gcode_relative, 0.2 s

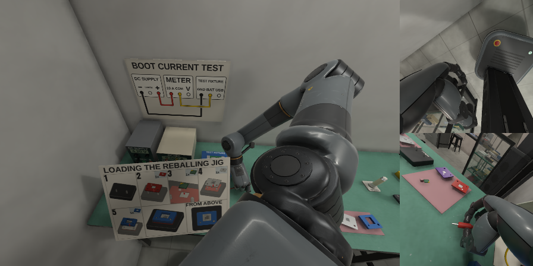R 211 -412 800, -4 -15 -99, -84 55 -5, 0, tips 17 34 107, 25 56 109, 6 44 69, -13 40 61. L 102 225 724, -66 -65 -39, 0 -52 85, 29, tips 17 -15 108, 27 -77 109, 6 -44 75, -13 -40 67. Base. Head -43 45. Camera 110 -56 1445, 52 -49 -70, -68 -73 0

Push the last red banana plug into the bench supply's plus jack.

T1 G91 G1 X0.6 Y0.4 Z6.6
T1 M100 (middle) 0.0 0.0 -1.0
T1 M100 (ring) 0.0 0.5 -1.4
T2 G91 G1 X0.0 Y0.0 Z0.0 A0.0 B0.0 C0.0 S29.0
